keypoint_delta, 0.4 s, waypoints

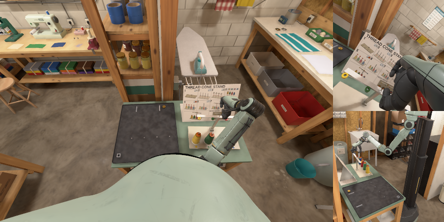R 347 668 476, -4 100 7, 7 -7 100, 24, tips 22 26 129, 22 86 130, 8 52 89, -13 48 80. Base. Head 12 54. Camera 1747, 0 81 58, 100 0 0

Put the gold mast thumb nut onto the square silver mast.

R500500500496504440504496560t500470520i505533520m499548557r500500500 B500500500
